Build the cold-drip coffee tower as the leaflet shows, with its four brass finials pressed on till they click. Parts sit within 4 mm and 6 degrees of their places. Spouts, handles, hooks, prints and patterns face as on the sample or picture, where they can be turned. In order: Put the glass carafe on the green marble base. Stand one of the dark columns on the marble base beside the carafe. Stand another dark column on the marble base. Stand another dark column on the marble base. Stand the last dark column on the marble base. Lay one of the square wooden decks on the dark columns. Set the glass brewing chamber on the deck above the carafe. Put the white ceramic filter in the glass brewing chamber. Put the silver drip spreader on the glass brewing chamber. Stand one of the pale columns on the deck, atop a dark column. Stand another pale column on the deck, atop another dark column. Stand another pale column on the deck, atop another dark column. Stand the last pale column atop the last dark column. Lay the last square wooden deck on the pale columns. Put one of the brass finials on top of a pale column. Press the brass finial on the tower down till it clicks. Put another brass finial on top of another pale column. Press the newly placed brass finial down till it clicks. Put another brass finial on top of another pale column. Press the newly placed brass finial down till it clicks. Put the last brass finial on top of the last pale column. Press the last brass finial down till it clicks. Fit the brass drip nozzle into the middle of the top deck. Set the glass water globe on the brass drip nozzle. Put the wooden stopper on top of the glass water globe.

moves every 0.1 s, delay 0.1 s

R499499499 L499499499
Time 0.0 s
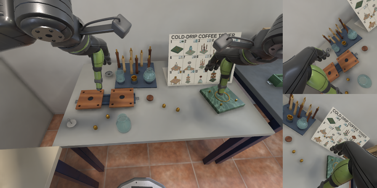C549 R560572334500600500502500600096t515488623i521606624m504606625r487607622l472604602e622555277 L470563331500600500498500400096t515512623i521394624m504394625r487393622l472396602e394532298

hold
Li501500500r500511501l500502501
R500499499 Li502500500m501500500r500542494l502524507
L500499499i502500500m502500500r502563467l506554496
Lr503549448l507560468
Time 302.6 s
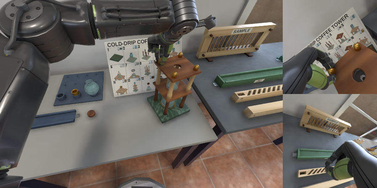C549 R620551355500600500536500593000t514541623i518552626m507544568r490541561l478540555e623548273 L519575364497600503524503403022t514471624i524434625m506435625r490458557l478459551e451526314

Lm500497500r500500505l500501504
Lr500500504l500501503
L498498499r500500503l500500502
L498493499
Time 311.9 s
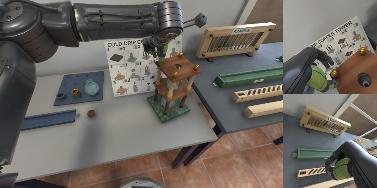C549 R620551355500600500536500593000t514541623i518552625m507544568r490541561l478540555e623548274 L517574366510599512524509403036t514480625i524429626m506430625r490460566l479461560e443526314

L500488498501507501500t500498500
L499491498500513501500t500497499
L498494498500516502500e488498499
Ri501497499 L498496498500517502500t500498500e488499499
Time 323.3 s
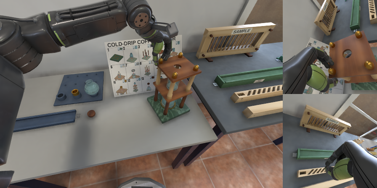C549 R620551355500600500536500593000t514541623i518552625m507544568r490541561l478540555e623549273 L518573363503600502431504428042t515482624i524425625m506424625r490459559l478460554e428534315

L495476499l501501504
L488475500r500500502l501500504
L471488502500499500500r500500502
L456504503500498501500r500500502l500500502
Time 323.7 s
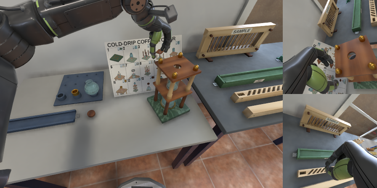C549 R620551355500600500536500593000t514541623i518552625m507544568r490541561l478540555e623549273 L512565364503600503431504428045t514483624i524424625m506423625r490459563l479461559e424530313

L450516504500496500500r500500502
L451521503500496500500r500500502e463512489
L452524503499496500500e465511487
L452523503499495501500
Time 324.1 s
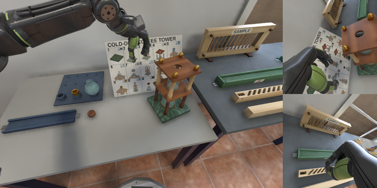C549 R620551355500600500536500593000t514541623i518552625m507544568r490541561l478540555e624549273 L492573366502600503435504424045t514483624i524424625m506423625r490460565l479461560e408535308

L452523503499495501500
L452523504499495500500
L451523504500495500500
L451523504500496500500
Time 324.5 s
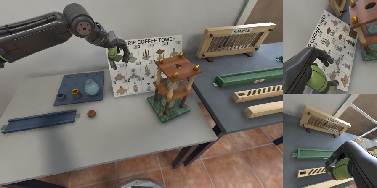C549 R621551355500600500536500593000t514541623i518552625m507544568r490541561l478540555e623549273 L471584368502600502442503419045t514483624i524424625m506423625r490459566l479461560e395542301

L452524503500496501500e476512481
L452523503499495501500e479508481
Ri500496499 L452523504499495500500
L452523504500495500500
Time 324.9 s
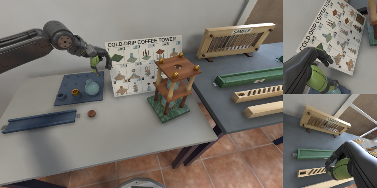C549 R621551355500600500536500593000t514541623i517552625m507544568r490541561l478540555e624548273 L451594370501600501447501415045t514483624i524424625m506423625r490459566l479461560e385546293

L452522504500495500500
L452523504500495500500
Ri501497499 L452523504500496500500
L452523504500496501500e491506488
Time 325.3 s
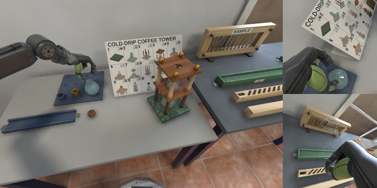C549 R621550355500600500536500593000t514541623i517552626m507544568r490541561l478540555e624548273 L431604372501600501453501412045t514483624i524424625m506423625r490459566l479461560e379552285

L453524503500495501500
L455525503500495500500
L461530503500497500500
L469532503500498501500
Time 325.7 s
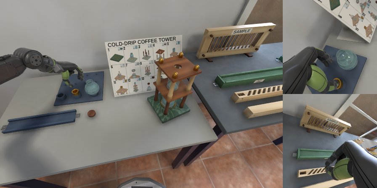C549 R621551355500600500536500593000t514541623i518552626m507544568r490541561l478540555e624549273 L413614374501600500458501409045t514483624i524424625m506423625r490459566l479461560e377554282

L482529501
L493521500500499500500
L498511499
hold
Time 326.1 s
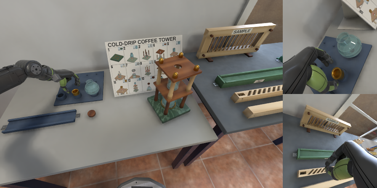C549 R621551355500600500536500593000t514541623i518552626m507544568r490541561l478540555e624549273 L407626374500600500460500408045t514483624i524424625m506423625r490459566l479461560e377560281

hold
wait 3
L501498500
hold
L501499500
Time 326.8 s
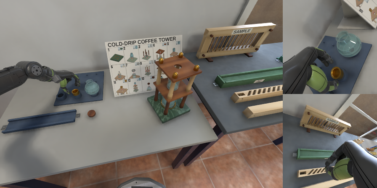C549 R621551355500600500536500593000t514541623i518552626m507544568r490541561l478540555e624549273 L407626374500600500460500409045t514483624i524424625m506423625r490459566l479461560e377560282

hold
hold
L500506498
L501513497
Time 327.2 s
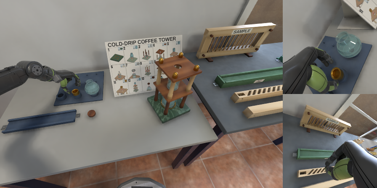C549 R621551355500600500536500593000t514541623i518552626m507544568r490541561l478540555e624549273 L407627375500600500460500408045t514483624i524424625m506423625r490459566l479461560e377560282

L501516498
L500514499
L499507499
hold
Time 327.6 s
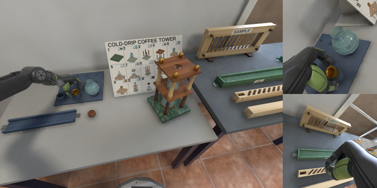C549 R621551355500600500536500593000t514541623i518552626m507544568r490541561l478540555e624549273 L407633374500600500460500409045t514483624i524424625m506423625r490459566l479461560e378562282

hold
hold
L500499499t501490500i500505500m500510500
hold
Lt500495500i500505500m500505500
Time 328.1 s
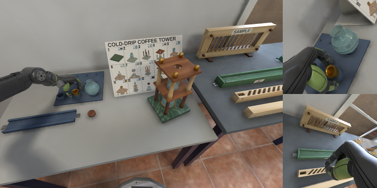C549 R621551355500600500536500593000t514541623i518552626m507544568r490541561l478540555e624549273 L407633374500600500460500408036t515478624i524426625m506428626r490459566l479461560e378562282

Lt500501500i500505500
Lt500496499i500502500m500503499
Lt501483496i499506498m500509497r500500498l500500498
Lt502472492i498511497m500514495r500500497l501500497
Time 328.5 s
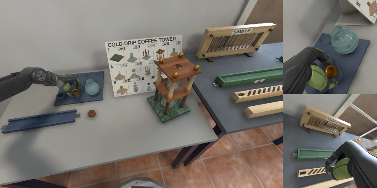C549 R621551355500600500536500593000t514541623i518552626m507544568r490541561l478540555e624549273 L407633374500600500460500409031t515476624i524431625m506431625r490459565l479461560e378562282

Lt503470490i498513496m500516494r500500497
L500494500t502471490i499514496m499517494r500500497l501499497
L500486500t501476492i499512497m499515495r500500497
L500478499t500483495i499508498m500511496l500500498e498490500
